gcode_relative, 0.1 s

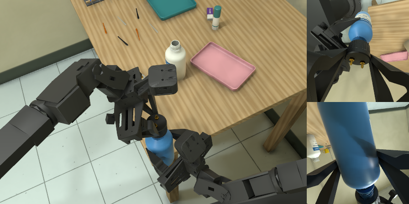R 332 64 151, 83 49 -27, -51 86 2, 62. L 333 63 242, -14 -43 -89, 97 -24 -4, 44. Camera 58 99 772, 53 -7 -85, -27 -96 -8

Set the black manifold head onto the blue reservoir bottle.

T1 G91 G1 X0.0 Y0.0 Z0.0 A0.0 B0.0 C0.0 S55.8
T2 G91 G1 X-0.1 Y0.0 Z-2.2 A0.0 B0.0 C0.0 S33.5
